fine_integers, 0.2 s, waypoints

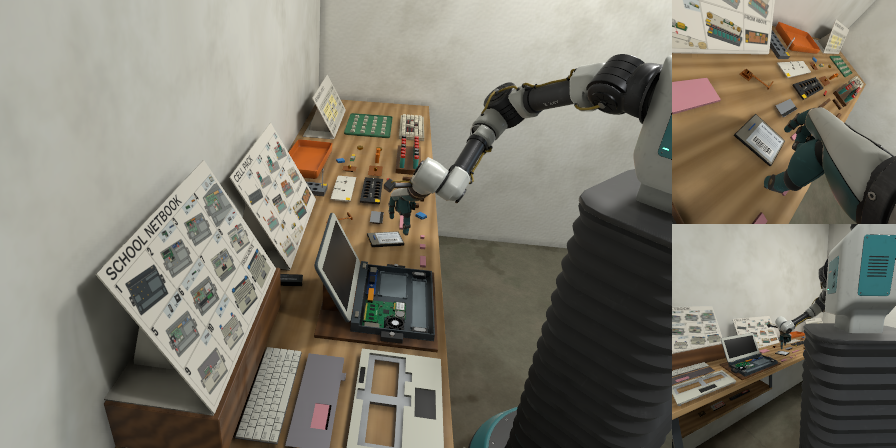R 212 -586 79, 0 0 -100, -32 -95 0, 53, tips 15 0 124, 15 93 125, 6 44 74, -10 40 66, -22 39 59. Base. Camera 1163 308 810, -54 -68 -50, -79 61 3
21242,-58619,7883,30981,-5032,87,5316,1518,23,12448,1546,9303,12525,602,4373,7429,-968,3989,6580,-2158,3872,5923,0,0,0

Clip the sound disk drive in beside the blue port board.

22015,-61898,6695,30531,-7316,87,5306,1513,32,12450,1549,9321,12523,570,4378,7363,-975,4059,6571,-2140,3865,5918,-17,-17,0
